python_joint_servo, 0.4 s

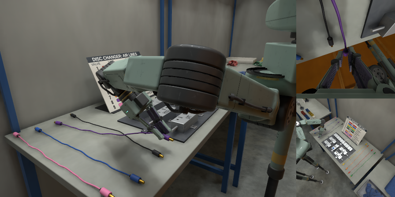R joints -56 112 93 109 39 112 -19, 525 27 72, -69 9 -72, -45 -83 33, 15. Torso joints 605. Base. Camera 438 567 362, 22 -93 -31, -97 -22 -2
arm.servo_j([-0.985, 1.954, 1.618, 1.903, 0.682, 1.961, -0.328])
arm.gripper.move(0.015)
torso.move(0.605)
base.move(0.000, 0.000, 0.000)

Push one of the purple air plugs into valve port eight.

arm.servo_j([-1.020, 2.066, 1.451, 1.895, 0.638, 1.999, -0.300])
arm.gripper.move(0.000)
